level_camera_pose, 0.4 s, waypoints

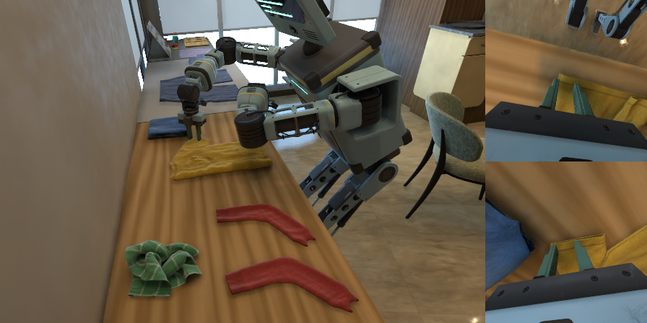R -235 628 1169, 0 100 0, 95 0 -33, 32. L 39 624 1137, 0 100 1, 22 1 -97, 27. Base. Camera 1445, -2 55 84, 100 4 0
R441657542500600500595500467032 L510656534500600501522501403027 B500500500

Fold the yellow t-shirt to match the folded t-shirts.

R441659542 L509657534
